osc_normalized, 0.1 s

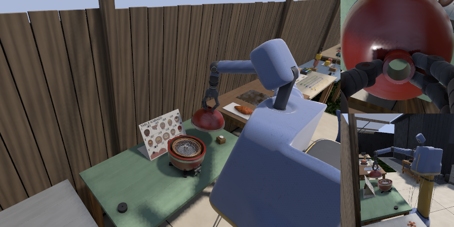R 768 -627 328, 1 0 -100, 94 34 1, 36, tips 0 -30 177, 15 30 179, -15 28 178. Base. Camera -162 720 1211, 62 -59 -51, -68 -74 3

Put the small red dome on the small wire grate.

[-0.016, 0.015, 0.015, 0.000, 0.000, 0.000, 0.71, 0.000, 0.000, 0.000, 0.000, 0.000, 0.000, 0.000, 0.000, 0.000, 0.000, 0.000, 0.000]
